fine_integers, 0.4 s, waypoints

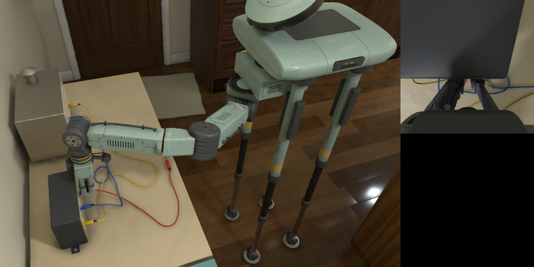R 845 125 924, 7 0 -100, -2 -100 -1, 10. Base. Camera 780 910 1859, -28 -67 -69, -93 36 3
84450,12502,92433,-31348,366,-1162,1049,0,0,0

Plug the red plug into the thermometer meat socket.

84345,12539,92437,-31344,366,-943,2770,-2,0,0
